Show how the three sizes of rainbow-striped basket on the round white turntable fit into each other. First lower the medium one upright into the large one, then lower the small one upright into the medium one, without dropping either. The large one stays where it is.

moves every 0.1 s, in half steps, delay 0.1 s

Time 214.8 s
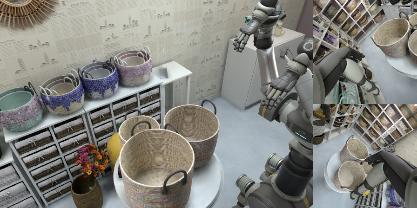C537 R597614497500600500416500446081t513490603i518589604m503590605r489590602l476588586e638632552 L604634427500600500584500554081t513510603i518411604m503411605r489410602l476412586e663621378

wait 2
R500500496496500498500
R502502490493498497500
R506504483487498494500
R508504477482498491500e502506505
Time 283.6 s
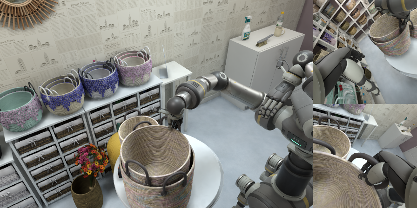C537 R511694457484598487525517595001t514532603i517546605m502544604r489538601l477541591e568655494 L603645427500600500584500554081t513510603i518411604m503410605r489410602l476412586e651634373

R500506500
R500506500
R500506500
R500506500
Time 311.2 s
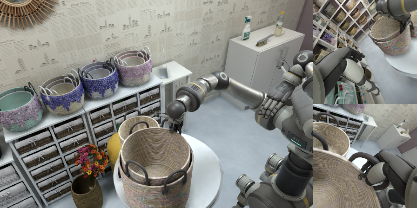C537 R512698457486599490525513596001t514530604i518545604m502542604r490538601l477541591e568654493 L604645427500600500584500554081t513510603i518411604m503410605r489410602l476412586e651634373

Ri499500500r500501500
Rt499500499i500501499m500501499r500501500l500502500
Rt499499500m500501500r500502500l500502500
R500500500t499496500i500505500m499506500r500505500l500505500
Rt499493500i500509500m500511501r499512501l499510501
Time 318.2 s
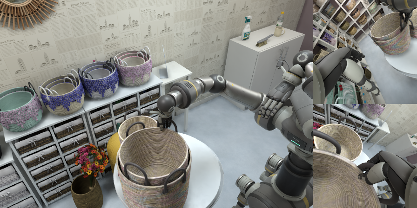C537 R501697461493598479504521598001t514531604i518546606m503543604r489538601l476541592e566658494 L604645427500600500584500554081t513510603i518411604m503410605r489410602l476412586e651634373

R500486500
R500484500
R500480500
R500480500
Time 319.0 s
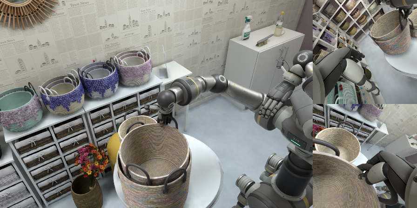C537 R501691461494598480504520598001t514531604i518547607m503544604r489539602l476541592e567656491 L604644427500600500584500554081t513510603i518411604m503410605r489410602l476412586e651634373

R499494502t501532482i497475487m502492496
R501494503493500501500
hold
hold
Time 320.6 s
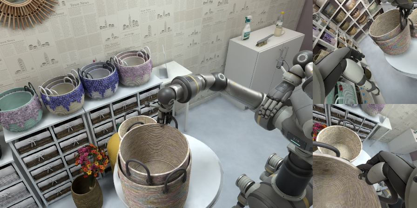C537 R501691461491596472507528596002t514531604i518546607m505545605r489540602l476541592e567656495 L603645427500600500584500554081t513510603i518411604m503410605r489410602l476412586e651634373

R502496501492500503500
hold
R498498499
hold
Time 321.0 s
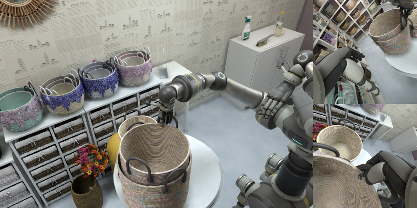C537 R501691461489595471507530595002t513531604i518546607m505545605r489540602l476541592e567657497 L604645427500600500584500554081t513510603i518411604m503410605r489410602l476412586e652633372

hold
hold
R501498503496504500500
R503498504495506497500
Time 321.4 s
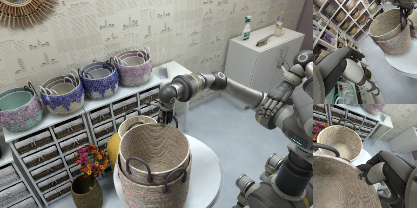C537 R501691461489595471507530595002t513531604i518546607m505545605r489540602l476541592e567657497 L604644427500600500584500554081t513510603i518411604m503410605r489410602l476412586e652633373

R505496503494508499500
R509494500495510502500
R514496498495512502500
R515498496496510500500
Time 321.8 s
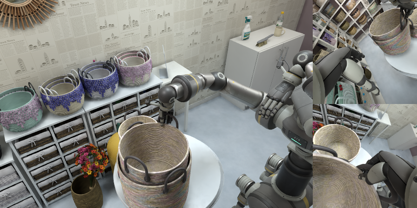C537 R502691462489595471513530594002t513531604i518546607m505545605r489540602l476541592e567657497 L604645427500600500584500554081t513510603i518411604m503410605r489410602l476412586e652633373

R515496496496510500500m499490495r502494497
R513496495495510502500
R513496495495512502500
R513496495495512502500
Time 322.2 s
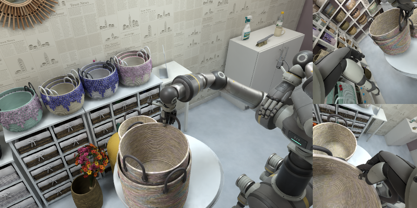C537 R505691461487595472520530593002t513531604i518546607m505545605r489540602l476541592e568656498 L603645427500600500584500554081t513510603i518411604m503410605r489410602l476412586e652633372

R514496493495510502500
R514496493495510502500
R514496493496510503500
R513496495496510503500
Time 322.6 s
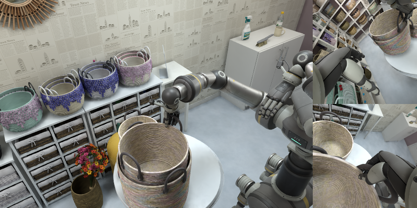C537 R508691459484595473528531591002t513531604i518546607m505545605r490540602l476541592e568656498 L603645427500600500584500554081t513510603i518411604m503410605r489410602l476412586e652633372

R513496495496510500500
R513496495495512502500
R512498493495512502500
R512496493496510503500
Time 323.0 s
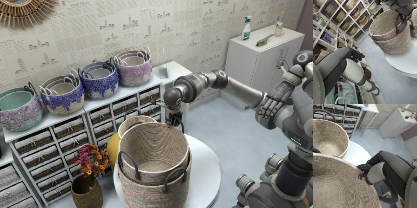C537 R511691458482595474535531588002t513531604i518546607m505545605r490540602l476541592e569655499 L603645427500600500584500554081t513510603i518411604m503410605r489410602l476412586e652633373

R513498491496510503500
R512496493496510503500
R512496493495510502500
R512496493495510502500
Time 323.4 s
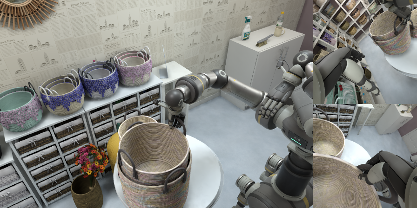C537 R513691456480595476542530585002t513531604i518546607m505545605r490540602l476541592e569655498 L604645427500600500584500554081t513510603i518411604m503410605r489410602l476412586e652633372

R511498492496510503500
R510498494496508503500
R510498494496508503500e508482497
R509496495496508505500t502531482m499489494r501495497e513476491 Le506496501
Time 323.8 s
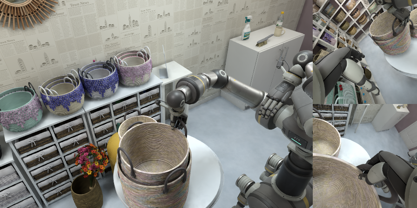C537 R515692455479595477548530582002t513531604i518546607m505545605r490540602l476541592e569654498 L604645427500600500584500554081t513510603i518411604m503410605r489410602l476412586e652633373

Re510484494
R503498499 Le493506501
Rm503492496e501500503
Re500500504
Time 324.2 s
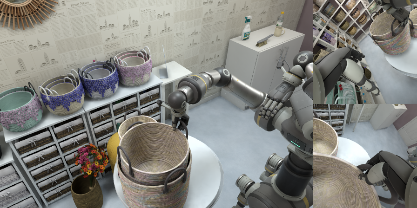C537 R516693454478595478551530581001t513531604i518546607m501544604r490540602l476541592e571651496 L603645426501600500584499554081t513510603i518411604m503410605r489410602l476412586e651634372

R511494505 L513498506e500500500
Re495508502 Le504496497
Rt502531483m501490495r501496498
hold
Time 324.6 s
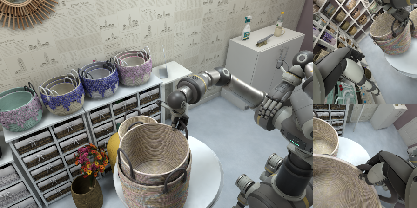C537 R515692453478595478551530580001t513531604i518546607m503545605r489541602l476541592e572650496 L602645426500600500584499554081t513510603i518411604m503410605r489410602l476412586e652633373

hold
hold
R496500498
R499496502
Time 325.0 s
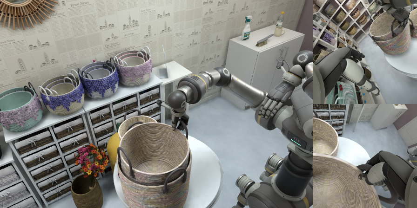C537 R516692454478595478551530580001t513531604i518546607m502544605r490541602l476541592e571650496 L603645427500600500584500554081t513510603i518411604m503410605r489410602l476412586e652633372

R500496500
R498500499
hold
Ri497474487m503490494
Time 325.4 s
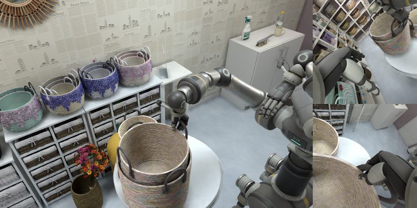C537 R516692454478595478551531580001t513531604i518546607m502544604r490541602l476541592e571651496 L604645427500600500584500554081t513510603i518411604m503410605r489410602l476412586e652633373

hold
R502498501
R500504500
R500508500
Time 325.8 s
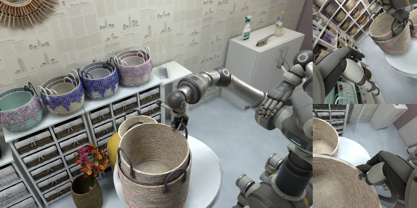C537 R516692454477595478551531580002t513531604i518545606m508546605r490541602l476541592e571651496 L604644427500600500584500554081t513510603i518411604m503410605r489410602l476412586e652633373

R500506500
R501504498
R501504498
R500502500494500504500
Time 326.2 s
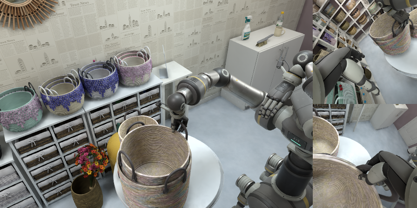C537 R516694454477595478551531580002t513531604i518545606m508546605r490541602l476541592e571651496 L604645427500600500584500554081t513510603i518411604m503410605r489410602l476412586e652633373

L500500500
R502494501
hold
Rt504532483i497476488m497488493
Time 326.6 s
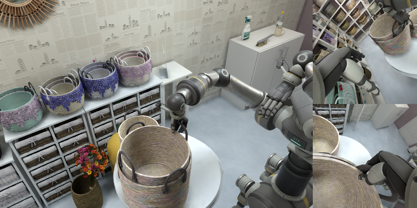C537 R516695454477595477551532580002t513531604i518545606m508546605r490541602l476541592e571651497 L603645427500600500584500554081t513510603i518411604m503410605r489410602l476412586e652633373

hold
hold
R502492501i497476487m496487492
R504490502
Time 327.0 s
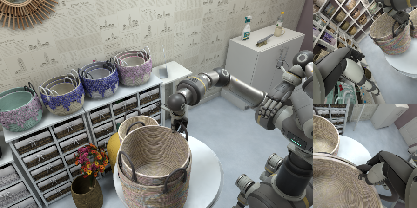C537 R516695454477595477551532580002t513531604i518545606m508546605r490541602l476541592e571651497 L603645427500600500584500554081t513510603i518411604m503410605r489410602l476412586e652633373

hold
hold
hold
hold
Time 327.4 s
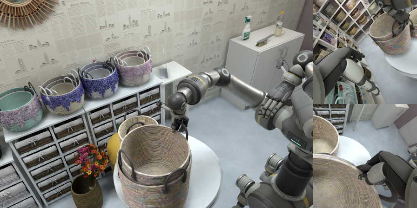C537 R516694454477595477551532580002t513531604i518545606m507545605r490541602l476541592e571651497 L604645427500600500584500554081t513510603i518411604m503410605r489410602l476412586e652633373

R499498502496502503500
hold
R497498501496502503500
R497498501496502503500
R497500501t505532482m498487492
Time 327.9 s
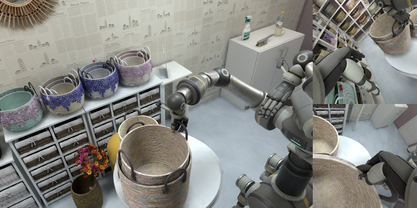C537 R516695454477595477552532579002t513531604i518545606m507545605r490541602l476541592e571651497 L603645427500600500584500554081t513510603i518411604m503410605r489410602l476412586e652633373

R499498502496502503500
R499496502m499488494
Rm502492496
hold
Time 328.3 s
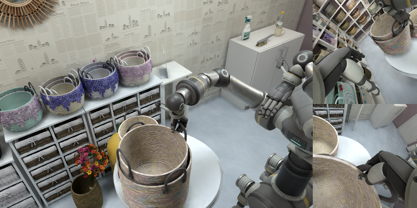C537 R515695454477595478553531579001t514531604i518546606m502544604r490541602l476541592e570652497 L603645427500600500584500554081t513510603i518411604m503410605r489410602l476412586e652633373

Rm500490494
hold
R500496500496498503500
Rm501491496
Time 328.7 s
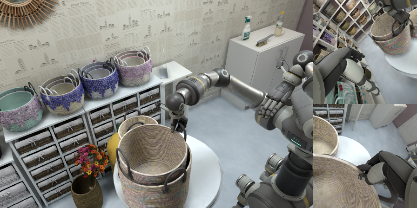C537 R515695454477595478553531579001t514531604i518546606m503544604r490540602l476541592e570652496 L603645427500600500584500554081t513510603i518411604m503410605r489410602l476412586e652633373

R501494498496496505500
hold
R500498500
R500502500
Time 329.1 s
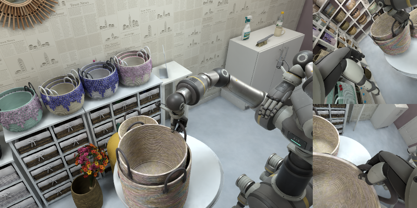C537 R515695454478595477551532580001t514531604i518546607m502544604r490540602l476541592e571652497 L603645427500600500584500554081t513510603i518411604m503410605r489410602l476412586e652633373

R500504500
R502504501496500505500
R504504502
R505500504494500504500t503531483i497475487m502492496e505494504
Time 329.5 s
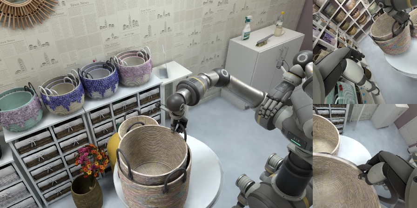C537 R515696454477595477551532580001t514531604i518546606m502544604r490540602l476541592e570652497 L604645427500600500584500554081t513510603i518411604m503410605r489410602l476412586e652633373

R505498504e507490503 Le502498501
R504498502e506490507
Re505490503 Le507490499
R505498503
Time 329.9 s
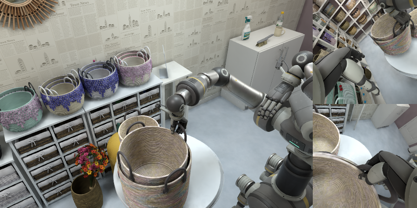C537 R515697454477594475551533579001t514531604i518546607m502544604r490541602l476541592e572650498 L603644427500600500584500554081t513510603i518411604m503410605r489410602l476412586e652634373

hold
hold
hold
hold
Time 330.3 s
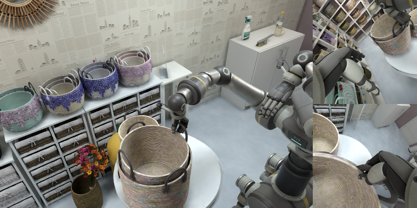C537 R516697454477594476551533580001t514531604i518546607m502544604r490540602l476541592e572650498 L603645427500600500584500554081t513510603i518411604m503410605r489410602l476412586e652633372

R504492502498500504500
R502496501499500502500t503531483i497474486m502491495
R498502499
R498500499497500501500
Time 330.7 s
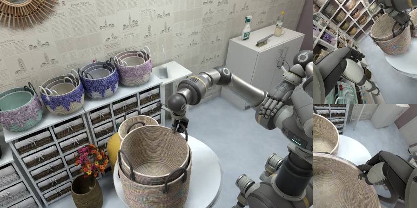C537 R516697454478595477551532580001t514531604i518546606m503544604r490540602l476541592e572650497 L604645427500600500584500554081t513510603i518411604m503410605r489410602l476412586e652633373

R500498500497500501500m499489494
R500498500499500502500
R500500500500500500500
Rm503491495
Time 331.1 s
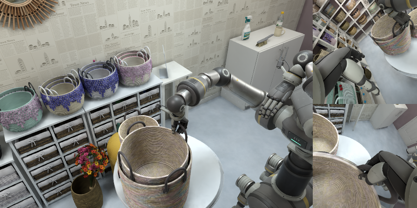C537 R516698454479595478552530580001t513531604i518546606m501544604r490540602l476541592e571651496 L604645427500600500584500554081t513510603i518411604m503410605r489410602l476412586e652633373

R500498500
R500498500
R500500500497500501500
hold
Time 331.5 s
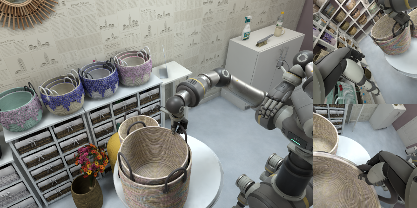C537 R516698454480596479552529580001t514531604i518546606m503544604r490540602l476541592e571651496 L604645427500600500584500554081t513510603i518411604m503410605r489410602l476412586e652633373

hold
R500496500
hold
hold
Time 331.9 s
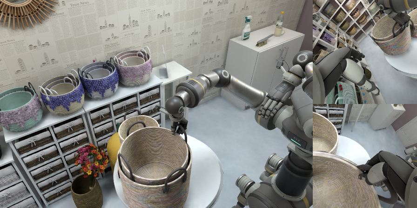C537 R516699454481596479552528581001t514531604i518546606m503544604r490540602l476541592e571651495 L604645427500600500584500554081t513510603i518411604m503410605r489410602l476412586e652633373

R500498500
R500502500
R500504500
R497504501499498502500
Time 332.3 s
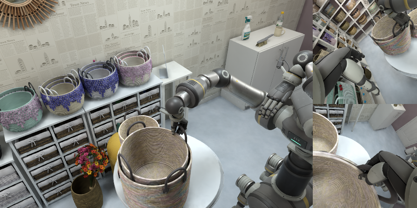C537 R516699454481596479552528581001t514531604i518546606m503544604r490540602l476541592e571651495 L604645427500600500584500554081t513510603i518411604m503410605r489410602l476412586e652633373

R497502501501498498500
R496502500501498498500e490512493
R496502500501498498500e490518493 Le501502498
Re492512494
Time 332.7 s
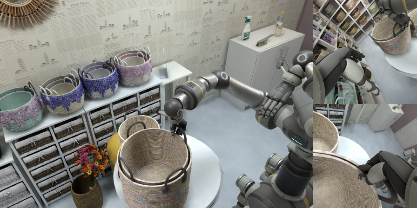C537 R515700454484597481551525582001t514531604i518546606m503544604r490540602l476541592e569653494 L603644427500600500584500554081t513510603i518411604m503410605r489410602l476412586e652633373

R498502499498500499500
R498496499497500501500t502531483
hold
R502494501
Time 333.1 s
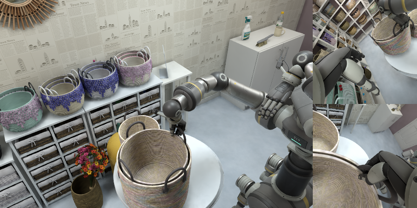C537 R515701454485597482551523583001t513531604i518546606m503544604r490540602l476541592e569654493 L603645427500600500584500554081t513510603i518411604m503410605r489410602l476412586e652633372

hold
hold
hold
R502498501500500500500t501524489i498480491m501493496r501497499
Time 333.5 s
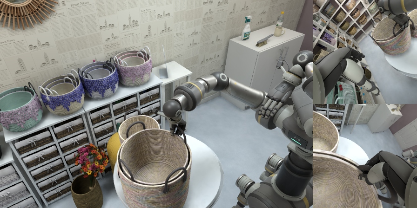C537 R515701454485597482552523583001t513531604i518546606m503544604r490540602l476541592e569654493 L603645427500600500584500554081t513510603i518411604m503410605r489410602l476412586e652633372

Rt500509498i499493498m500497499r500499500e495506502
R500496500t500499500i500501500m500501500r500501500
Rl500501500
Rt500500499i500501499m500501499r500501499l500502500
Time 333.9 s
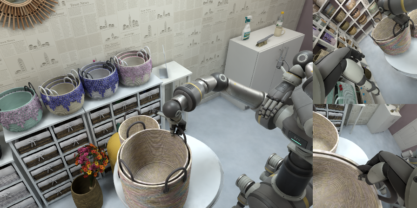C537 R515701454486598483552522583005t513529605i518547607m503545605r490542602l476541592e568655492 L603645427500600500584500554081t513510603i518411604m503410605r489410602l476412586e652633372

Rt500500499i500503500l500502500
R500500500t500498499i500506500m500503500r500503500l500504500
Rt500495500i500509498m500507501r500507500l500507500
Rt500491500i500510496m500510501r500512500l500513500
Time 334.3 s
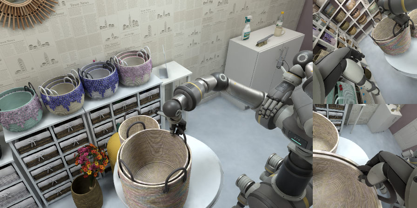C537 R515700454485597482552523583008t513527604i518549607m503547604r490544602l477544592e568655493 L604645427500600500584500554081t513510603i518411604m503410605r489410602l476412586e652633372

Ri500512498m500510501r500514500l500515500
Rt500496501i500507500
Ri500502501m501503500l501506500
Rt500499500i500501500m501503500r500504500l500504500
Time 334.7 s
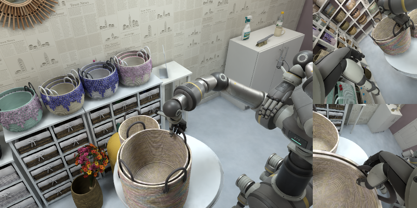C537 R515700454485597482552523583028t513519604i518560605m503558605r490558602l476559592e568655493 L604645427500600500584500554081t513510603i518411604m503410605r489410602l476412586e652633372

Rt500495500i500504500m500506500r500506500l500507500
Rt499493500i500507500m500508500r500508500l500507500
Rl500506500
Rt500497500
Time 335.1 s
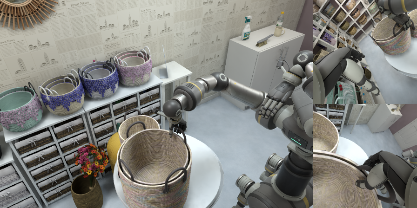C537 R515700454485597482552523583038t513514605i518565605m503565605r490565602l477567592e568655493 L604645427500600500584500554081t513510603i518411604m503410605r489410602l476412586e652633372

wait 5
R502502501
R503506504
R503508504
R503510504
